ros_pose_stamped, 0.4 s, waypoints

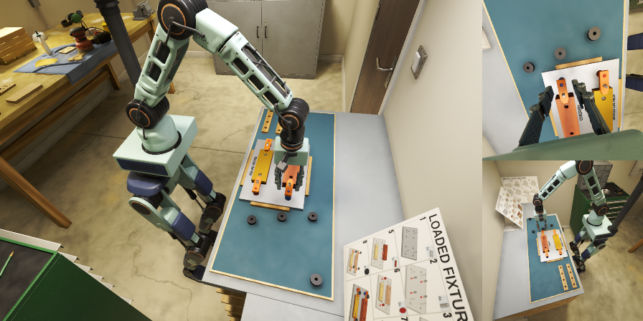R 514 -65 108, 0 0 -100, -100 -8 0, 47. Base. Camera 550 -608 786, -23 66 -72, 96 25 -8
pose: {position: {x: 0.5140, y: -0.0645, z: 0.1082}, orientation: {x: 0.735, y: -0.679, z: 0.002, w: 0.002}}
gripper: {position: 0.0472}
base: {forward: 0.0000, left: 0.0000, turn_left: 0.000}

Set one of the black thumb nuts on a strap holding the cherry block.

pose: {position: {x: 0.5081, y: -0.1377, z: 0.0757}, orientation: {x: 0.817, y: -0.576, z: -0.001, w: -0.001}}
gripper: {position: 0.0470}
base: {forward: 0.0000, left: 0.0001, turn_left: 0.000}
